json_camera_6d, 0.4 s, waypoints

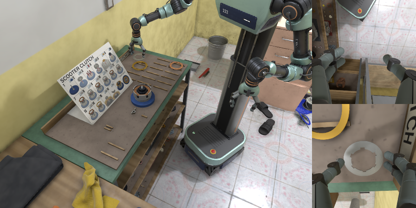R -139 -381 1639, 1 70 71, -90 -31 32, 80, tips 0 -49 146, 12 48 147, -12 48 147. L 435 10 1081, 1 70 71, 91 29 -30, 78, tips 0 48 145, 12 -47 147, -12 -47 147. Base. Camera 940, -1 -70 -71
{"right": {"position": [-0.139, -0.381, 1.639], "rotation": [-0.445, 0.638, -0.628, -0.896, -0.311, 0.318], "gripper": 0.080, "thumb": [0.000, -0.049, 0.146], "index": [0.012, 0.048, 0.147], "middle": [-0.012, 0.048, 0.147]}, "left": {"position": [0.435, 0.010, 1.081], "rotation": [0.416, -0.650, 0.636, 0.909, 0.292, -0.296], "gripper": 0.078, "thumb": [0.000, 0.048, 0.145], "index": [0.012, -0.047, 0.147], "middle": [-0.012, -0.047, 0.147]}, "base": [0.000, 0.000, 0.000]}

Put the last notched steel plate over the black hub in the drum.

{"right": {"position": [-0.140, -0.386, 1.648], "rotation": [-0.445, 0.640, -0.627, -0.896, -0.314, 0.315], "gripper": 0.080, "thumb": [0.000, -0.049, 0.146], "index": [0.012, 0.047, 0.147], "middle": [-0.012, 0.049, 0.147]}, "left": {"position": [0.435, 0.011, 1.081], "rotation": [0.416, -0.650, 0.637, 0.909, 0.292, -0.296], "gripper": 0.079, "thumb": [0.000, 0.048, 0.145], "index": [0.012, -0.048, 0.147], "middle": [-0.012, -0.048, 0.147]}, "base": [0.000, 0.000, 0.000]}
